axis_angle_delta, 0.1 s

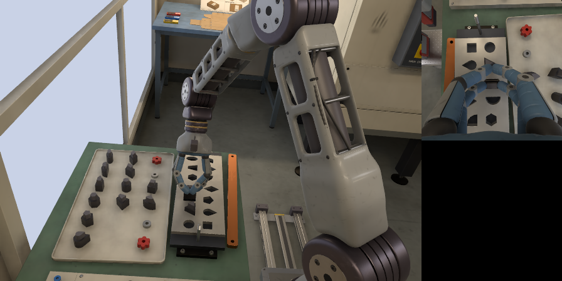R 562 -332 907, 1 47 -88, 100 -1 1, 0, tips 19 -5 146, 18 8 146, -18 18 147, -18 -18 147. Base. Camera 576 342 1518, -7 -83 -56, -100 1 10

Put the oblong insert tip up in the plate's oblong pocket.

position: 0.1 0.2 -0.1; rotation: -0.64 0.77 0.00 1.6; thumb: 0.0 0.2 -0.1; index: 0.0 -0.3 -0.1; middle: 0.0 -0.6 -0.2; ring: 0.0 0.6 -0.2
